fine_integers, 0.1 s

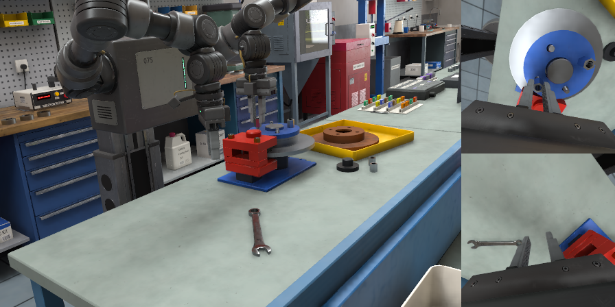R 460 -160 142, -1 0 -100, -79 61 0, 32. L 394 111 165, -1 -1 -100, 99 13 -1, 18. Base. Camera 1210 -950 459, -63 72 -29, 76 64 -7
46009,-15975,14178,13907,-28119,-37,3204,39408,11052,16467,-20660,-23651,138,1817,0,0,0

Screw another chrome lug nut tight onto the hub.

45991,-15990,14182,13901,-28130,-26,3204,39330,11079,15925,-20666,-23652,126,976,4,1,-2
